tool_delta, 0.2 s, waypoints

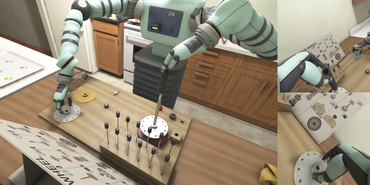R -291 495 477, 5 100 -2, -32 0 -95, 26, tips 13 12 105, 12 66 105, 5 37 62. L 99 214 389, -31 90 29, 69 0 72, 9, tips 13 -24 104, 13 -53 105, 5 -37 53. Base. Camera 541, 5 62 78, 100 -7 0

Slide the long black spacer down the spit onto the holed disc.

R500500500500500500501t500499500i500500500m500500500 L500500500500500500491t501490497i501509498m500500500 B500500500
